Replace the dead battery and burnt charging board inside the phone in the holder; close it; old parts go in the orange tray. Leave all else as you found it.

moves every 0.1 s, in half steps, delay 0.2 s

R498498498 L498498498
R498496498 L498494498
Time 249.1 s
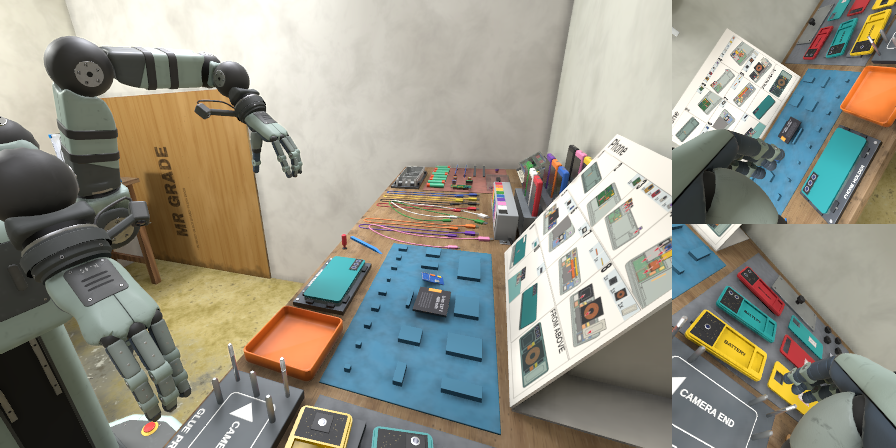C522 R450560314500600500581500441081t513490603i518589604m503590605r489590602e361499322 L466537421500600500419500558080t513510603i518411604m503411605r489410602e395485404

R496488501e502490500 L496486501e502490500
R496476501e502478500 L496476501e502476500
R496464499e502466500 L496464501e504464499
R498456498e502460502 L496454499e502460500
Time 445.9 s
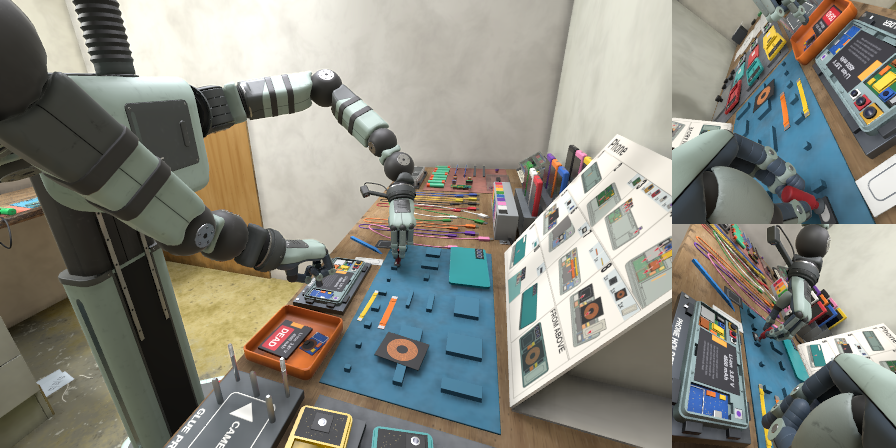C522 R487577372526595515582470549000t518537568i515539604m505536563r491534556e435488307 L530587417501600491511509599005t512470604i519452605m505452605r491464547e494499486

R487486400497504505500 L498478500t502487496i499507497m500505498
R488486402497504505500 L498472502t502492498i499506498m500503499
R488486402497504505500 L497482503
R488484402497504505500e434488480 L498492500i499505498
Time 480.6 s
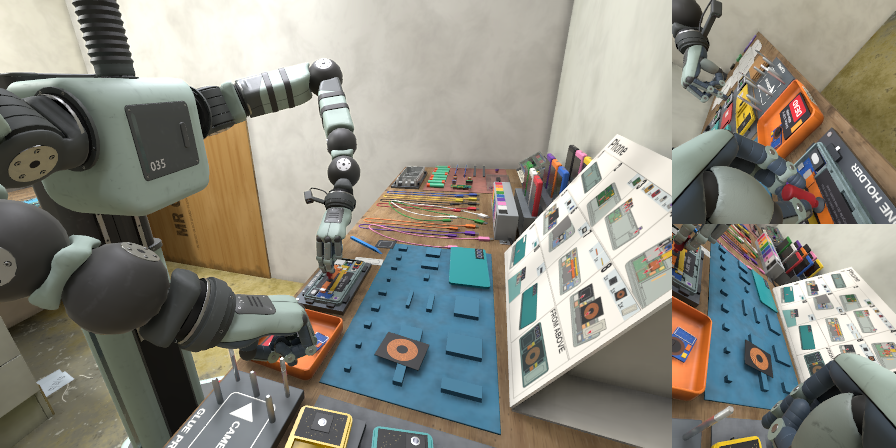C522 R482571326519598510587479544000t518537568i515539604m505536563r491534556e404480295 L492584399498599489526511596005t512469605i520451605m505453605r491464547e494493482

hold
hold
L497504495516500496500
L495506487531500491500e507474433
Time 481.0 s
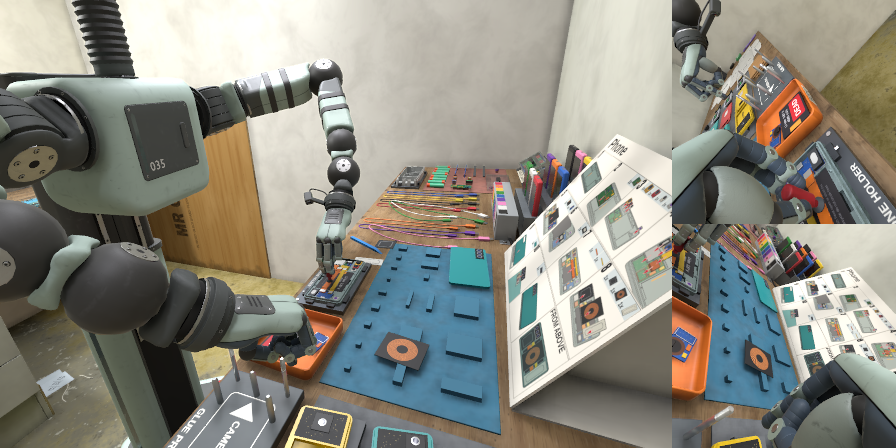C522 R482571326519598510587479544000t518537568i515539604m505536563r491534556e404480295 L492584399498599489526512596004t512469605i520451605m505453605r491464547e494494482

L492506483539500489500t500490496i498507497m500503498
L492506481539500489500t501488496i498508497m500504498
L492508481539500489500t501487496
L492506483537500490500i499505498m500502500
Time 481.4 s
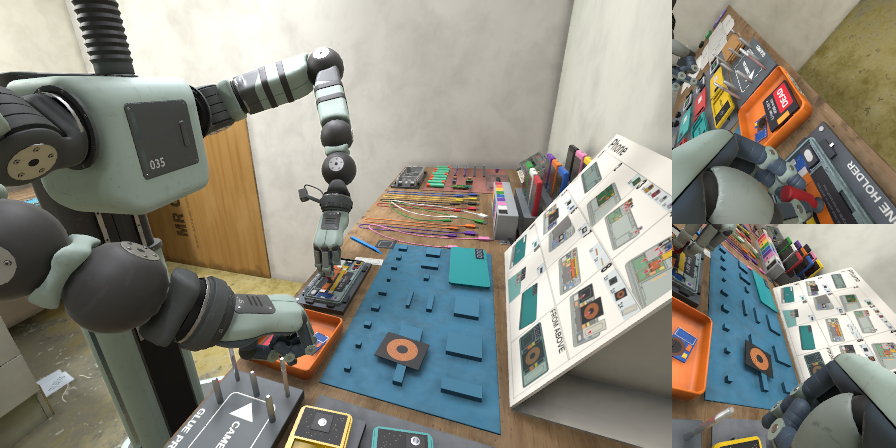C522 R482571326519598510587479545000t518537568i515539604m505536563r491534556e404480295 L492584397505599513527486595004t512471605i520453604m505454604r491464547e495486467

L493506489523500495500m500501500
hold
L499494506498500500500t503487496i498507498m500504498
L498486509492500502500
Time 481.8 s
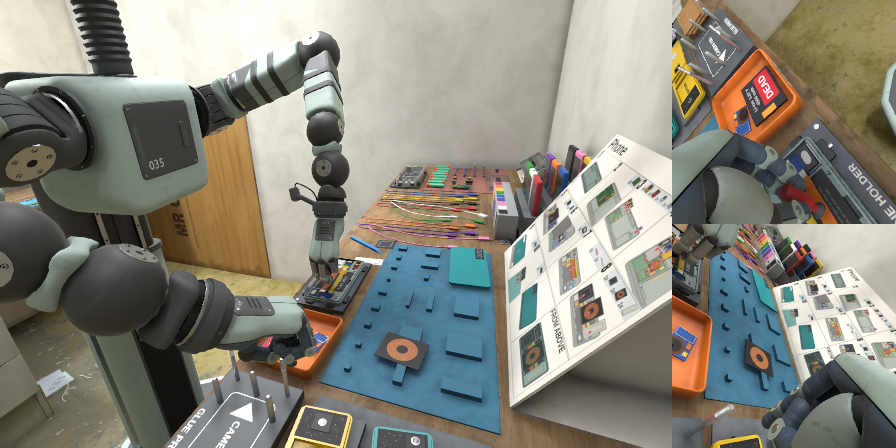C522 R482571325519598510587479544000t518537568i515539604m505536563r491534556e404480295 L491584395509595530525469592004t510469604i520452605m505452605r491464547e493482454

L498480511484500504500
L500478510481500504500t502492498i499506498m500503499
L502484508486500503500
hold
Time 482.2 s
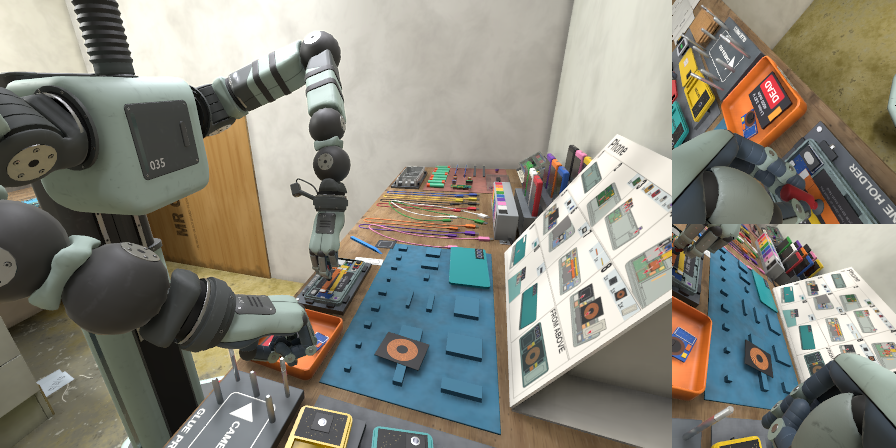C522 R482571326519598510587479545000t518537568i515539604m505536563r491534556e404480295 L491581396507598521526478594005t511469605i519452605m505452605r491464547e493482461

hold
hold
R500500518 L502490508498496500500
R505504538500498498500 L511484520496492499500
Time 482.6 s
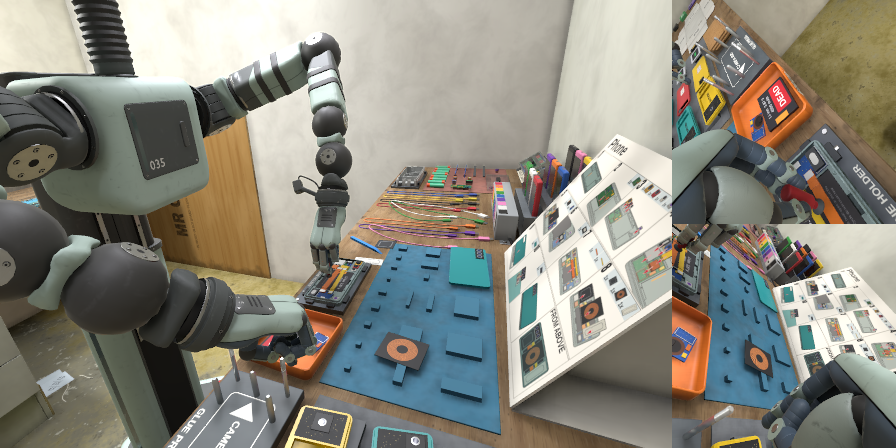C522 R482571326519598510587479544000t518537568i515539604m505536563r491534556e404480295 L491580396507598519526480594005t511470605i520452605m505452606r491464547e493482463

R510506563 L526486541491484498500
R513510583502498498500 L539494561487476497500e496516583
R516512597503496495500 L547498571485470497500
R517514603 L548500573485468497500
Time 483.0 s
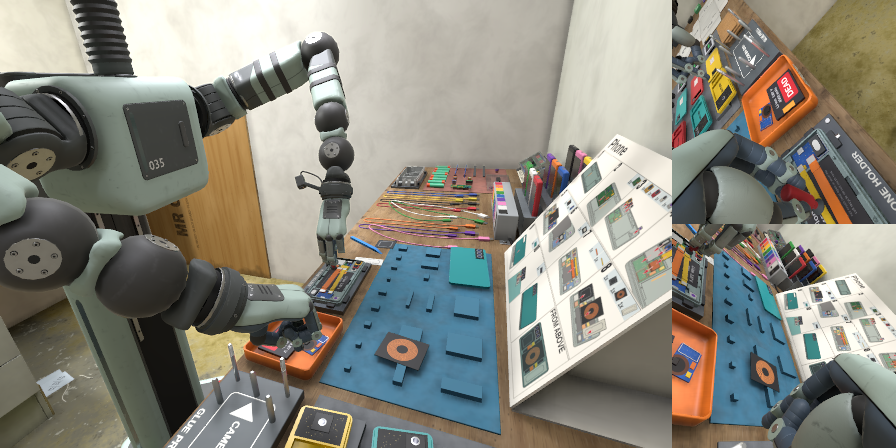C522 R484572337520597510586478545000t518537568i515539604m505536563r491534556e411480297 L496578403506599514515485598005t511470605i520452605m505452606r491464547e492482475

R515514601501498496500 L547498571485468497500
R515514599503496495500 L547498571485470495500
R515514599503496495500 L547498571485470495500
R517514601503496495500 L547498571485468495500
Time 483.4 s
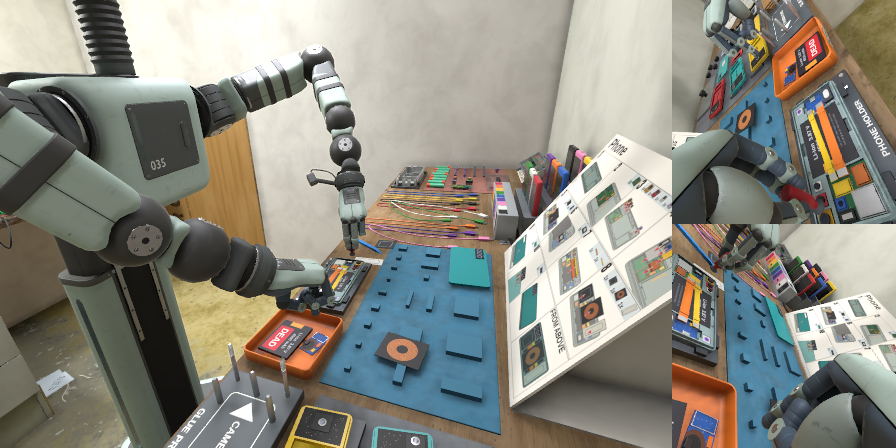C522 R488576359522597513584474547000t518537568i515539604m505536563r491534556e427484303 L507578418506600504492496600005t511470605i520452605m505452606r491464547e488486495

R517514601501496496500e576528552 L547498571485468497500
R517512601501498496500 L547498571485470497500
R516514599503498495500 L547498569485470495500
R516514599503496495500 L544500568485470495500
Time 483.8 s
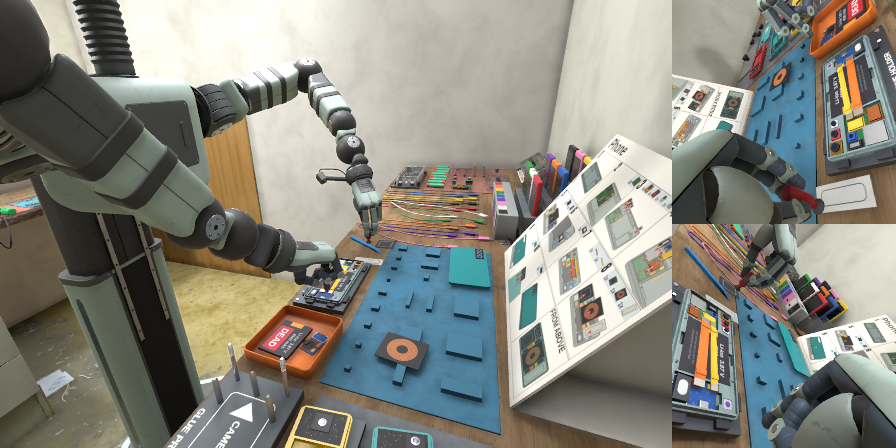C522 R492579380525596514583471549000t518537568i515539604m505536563r491534556e444489314 L517578433509599494469508595005t511470605i520452605m505452606r491464547e479492511

R515514591503496495500 L540508559487472497500
R512512581503498495500 L531518546489478498500t503491497
R508516554 L516526527495486497500e494526510
R502518526500498498500 L504526509
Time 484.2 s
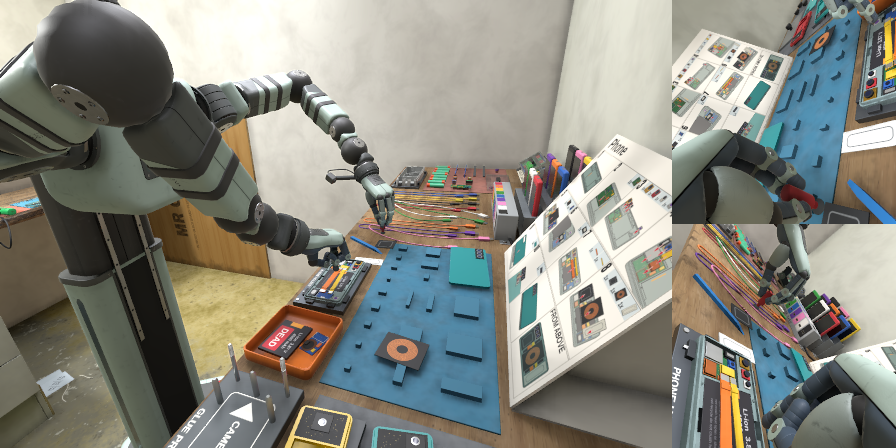C522 R496582401527595517581468550000t518537568i515539604m505536563r491534556e456494329 L526580446512598487452518586005t512470605i520452605m505452606r491464547e472498520

R499512506 L500516498500500500500
R498504498 L497504497
hold
hold
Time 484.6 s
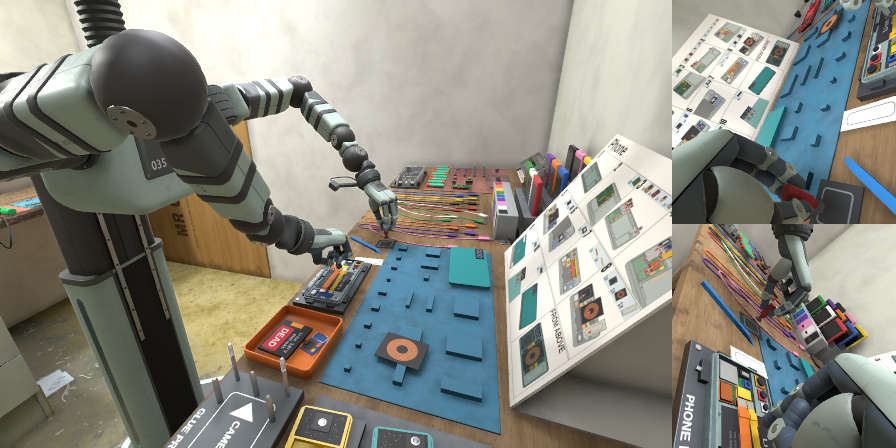C522 R497585404528595517580467550000t518537568i515539604m505536563r491534556e458497332 L527584447513598486450518585005t512470605i520452605m505453605r491464547e473500519

hold
hold
L497498497
R499498496
hold
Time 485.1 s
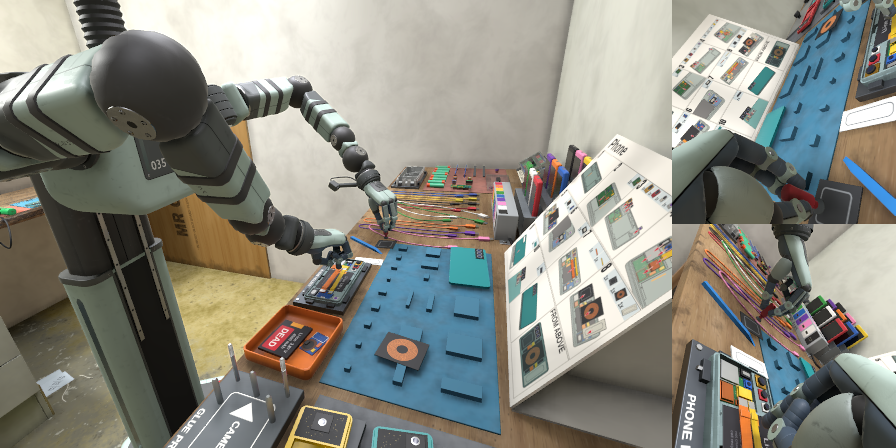C522 R496585404528595517580467551000t518537568i515539604m505536563r491534556e458497332 L527584447513598486450518585005t512470605i520452605m505453605r491464547e473500519

L498498498
R498500498
hold
R498504498
R496512499
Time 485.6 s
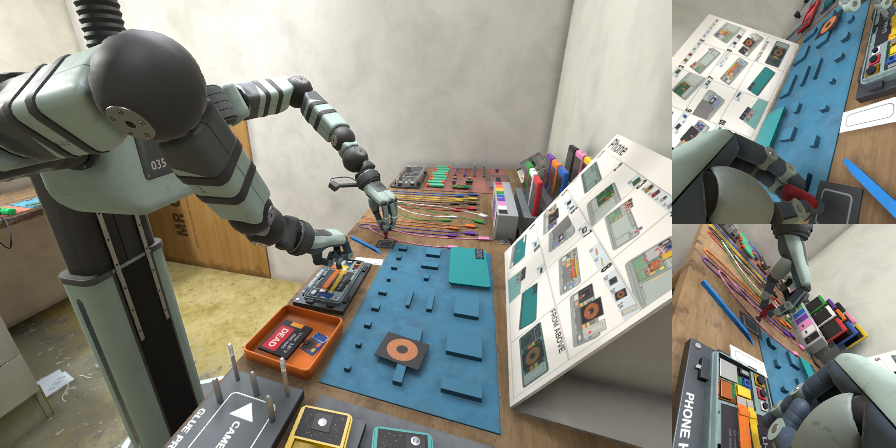C522 R497585404528595517580467551000t518537568i515539604m505536563r491534556e458497332 L527584447513598486450518585005t512470605i520452605m505453605r491464547e473500519

R496516499
R500512498
hold
R502500498
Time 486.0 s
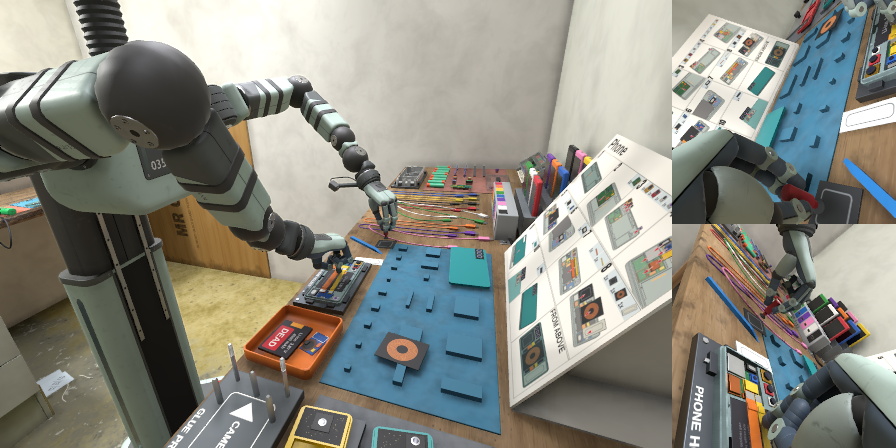C522 R497588404528595517580467551000t518537568i515539604m505536563r491534556e458499332 L527584447513598486450518585005t512470605i520452605m505453605r491464547e473500519

R502494498
R500484498
R498482498e496490491
R498488498
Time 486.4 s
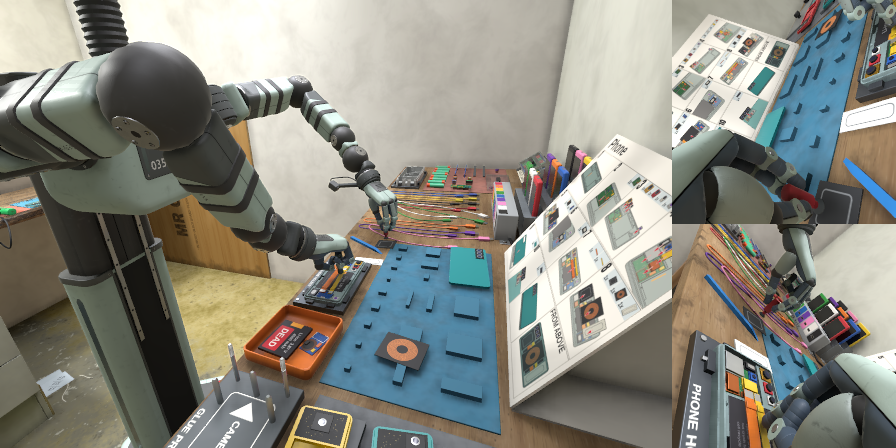C522 R497587404528595517580468551000t518537568i515539604m505536563r491534556e458498332 L527584447513598486450518585005t512470605i520452605m505453605r491464547e473500519

hold
hold
hold
R496506501
R493512504502502500500
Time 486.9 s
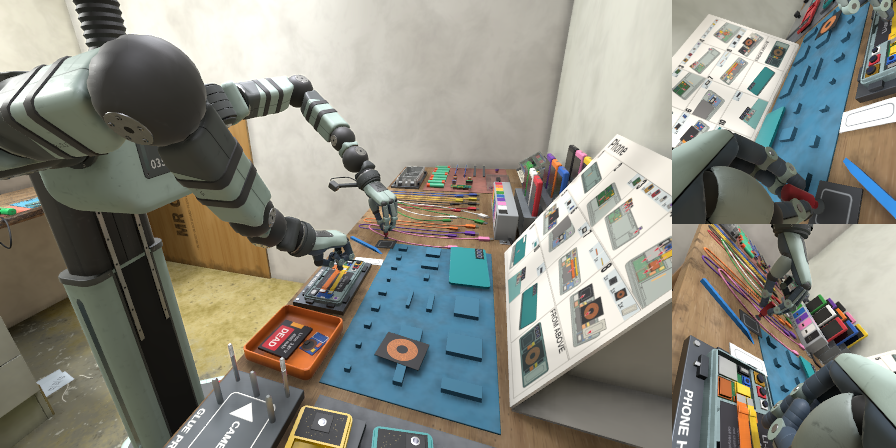C522 R497585404528595517580467551000t518537568i515539604m505536563r491534556e458498331 L527584447513598486450518585005t512470605i520452605m505453605r491464547e473500519

R494514501 Lt501491497
R496510501
R500506498
R500502498
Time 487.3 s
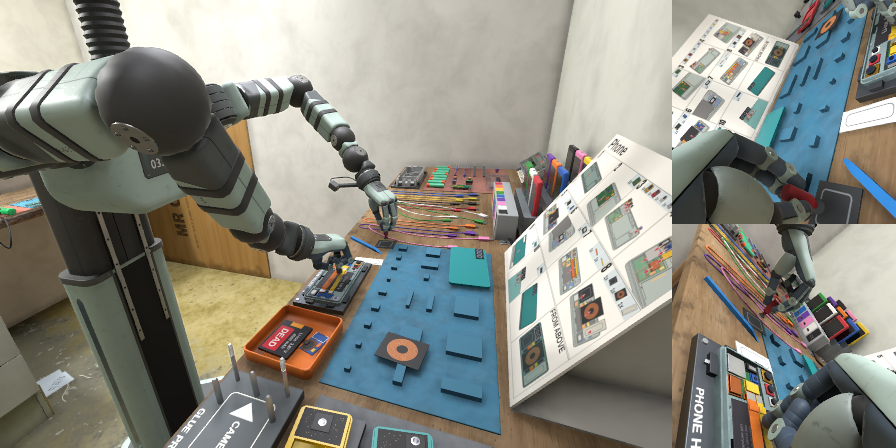C522 R497588404528594518580467550000t518537568i515539604m505536563r491534556e458500332 L527584447513598486450518585005t512470605i520452605m505453605r491464547e473500519

R501500496
Ri499502500
R502500498
hold
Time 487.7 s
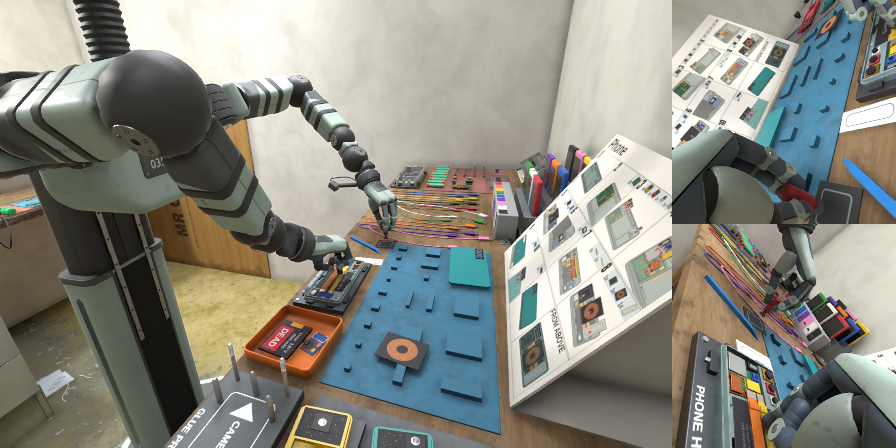C522 R497588404528594518580467550000t518537568i515539604m505536563r491534556e458501332 L526584447513598486450518585005t512470605i520452605m505453605r491464547e473500519

hold
R498500498
hold
R498492498i499503501
R497486497
R495486487
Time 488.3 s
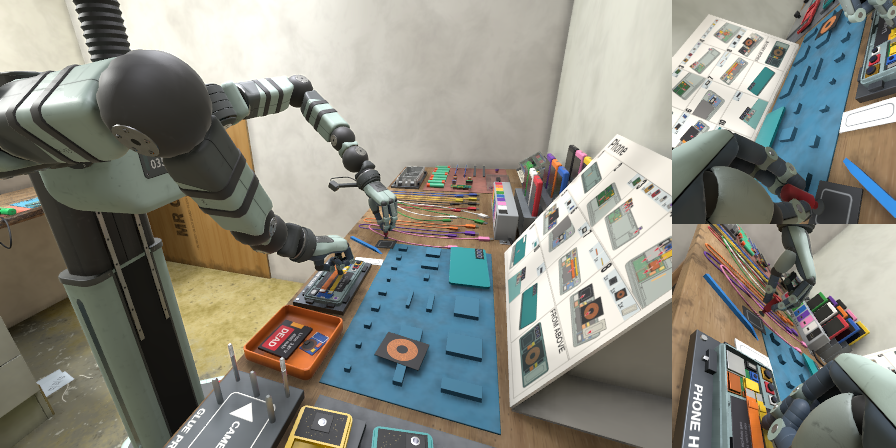C522 R497588404528594517580467550000t518537568i515539604m505536563r491534556e458500332 L526584447513598486450518585005t512470605i520452605m505453605r491464547e473500519

R493492477i500501500
R492502473
R493510479
R493514489
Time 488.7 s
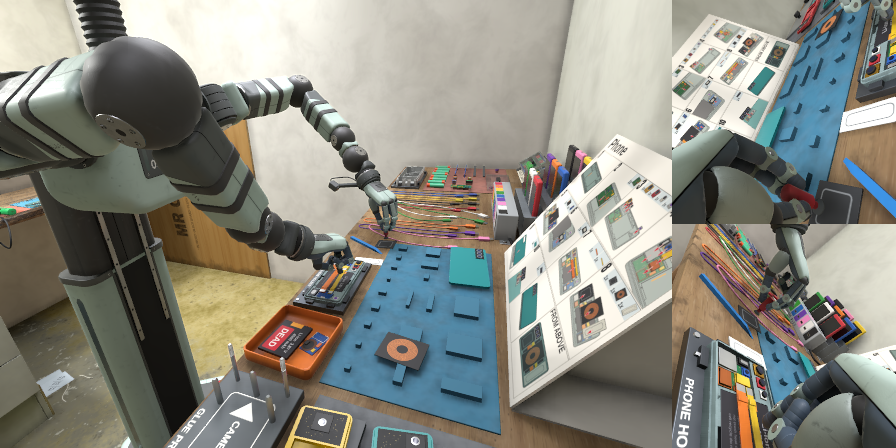C522 R497586400528594518580467550000t518537568i515539604m505536563r491534556e456498329 L526584447513598486450518585005t512470605i520452605m505453605r491464547e473500519

R497516495i500501500
R498516498
R498520498i500501500
R498522498
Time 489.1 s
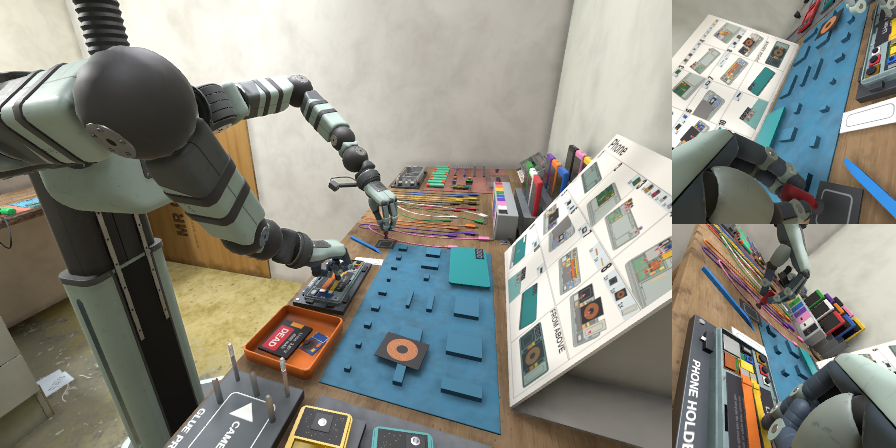C522 R496588399529594518580466549000t518537568i515538604m505536563r491534556e456500328 L526584447513598486450519585005t512470605i520452605m505453605r491464547e473500519

R496520499i500501500
R495510497497498503500
R495500497i499502501
R498490498i499502501
